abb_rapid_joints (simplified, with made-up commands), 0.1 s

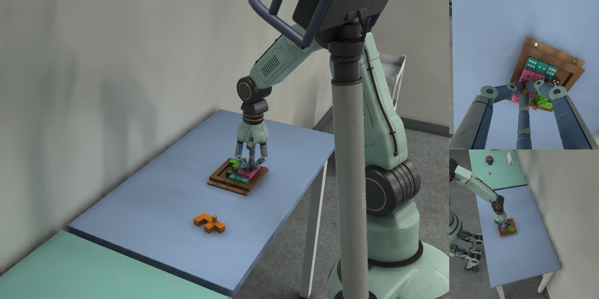R joints 3 10 117 0 42 -12, 395 -22 860, 1 -1 -100, 99 16 1, 8, tips 0 -12 146, 11 6 146, -10 6 146. Torso joints 158. Base. Camera -441 904 1608, 63 -61 -49, -70 -72 0
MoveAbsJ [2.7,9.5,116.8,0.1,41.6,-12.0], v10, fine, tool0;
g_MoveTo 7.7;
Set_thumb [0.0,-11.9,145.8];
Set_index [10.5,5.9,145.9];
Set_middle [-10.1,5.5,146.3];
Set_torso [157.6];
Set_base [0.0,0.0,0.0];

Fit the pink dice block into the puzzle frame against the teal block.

MoveAbsJ [2.7,10.1,117.1,0.1,40.7,-12.0], v30, fine, tool0;
g_MoveTo 0.0;
Set_thumb [0.0,-2.0,140.6];
Set_index [-2.4,-1.0,138.7];
Set_middle [3.1,-1.9,138.1];
